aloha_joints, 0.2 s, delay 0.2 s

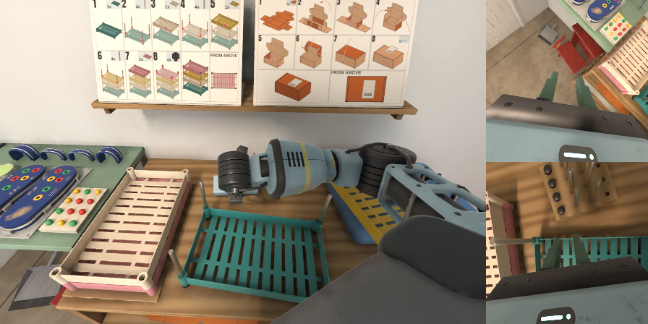R joints 89 39 -81 109 -136 93 93, 534 -208 159, 43 -21 -88, -43 -90 1, 24. L joints 58 126 -46 134 -91 36 33, 368 493 334, 61 5 -79, 8 -100 0, 35. Torso joints 456. Base. Head -27 40. Camera 159 -39 631, 68 -35 -64, -45 -89 0
[1.019, 2.203, -0.808, 2.331, -1.589, 0.622, 0.574, 0.32, 1.557, 0.683, -1.416, 1.905, -2.366, 1.627, 1.617, 0.22, 0.456, 0.000, 0.000, 0.000, -0.471, 0.699]

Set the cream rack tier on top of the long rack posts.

[1.018, 2.202, -0.811, 2.331, -1.589, 0.620, 0.573, 0.32, 1.582, 0.382, -1.433, 1.633, -2.392, 1.669, 1.664, 0.22, 0.456, 0.000, 0.000, 0.000, -0.469, 0.701]
